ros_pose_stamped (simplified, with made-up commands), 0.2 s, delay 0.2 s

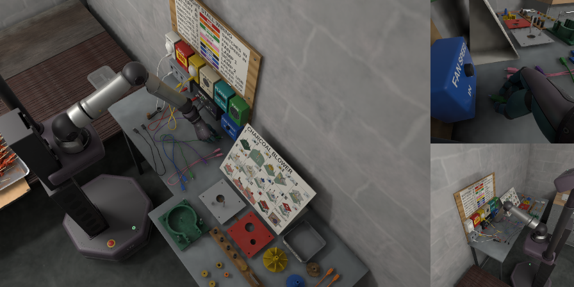R 644 -253 17, 55 -29 -79, -46 -89 0, 10, tips 15 30 125, 15 65 125, 7 44 74, -10 40 66, -21 39 59. Base. Camera 27 -1000 1634, 32 39 -87, 79 -61 1
pose: {position: {x: 0.6441, y: -0.2528, z: 0.0168}, orientation: {x: 0.918, y: -0.225, z: 0.317, w: 0.079}}
gripper: {position: 0.0096}
thumb: {thumb_x: 0.0147, thumb_y: 0.0297, thumb_z: 0.1247}
index: {index_x: 0.0153, index_y: 0.0648, index_z: 0.1252}
middle: {middle_x: 0.0065, middle_y: 0.0438, middle_z: 0.0737}
ring: {ring_x: -0.0102, ring_y: 0.0400, ring_z: 0.0661}
little: {little_x: -0.0211, little_y: 0.0394, little_z: 0.0591}
base: {forward: 0.0000, left: 0.0000, turn_left: 0.000}

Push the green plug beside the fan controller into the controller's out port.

pose: {position: {x: 0.6465, y: -0.2537, z: 0.0126}, orientation: {x: 0.918, y: -0.224, z: 0.318, w: 0.078}}
gripper: {position: 0.0097}
thumb: {thumb_x: 0.0146, thumb_y: 0.0298, thumb_z: 0.1247}
index: {index_x: 0.0147, index_y: 0.0650, index_z: 0.1251}
middle: {middle_x: 0.0065, middle_y: 0.0439, middle_z: 0.0736}
ring: {ring_x: -0.0103, ring_y: 0.0399, ring_z: 0.0660}
little: {little_x: -0.0209, little_y: 0.0395, little_z: 0.0590}
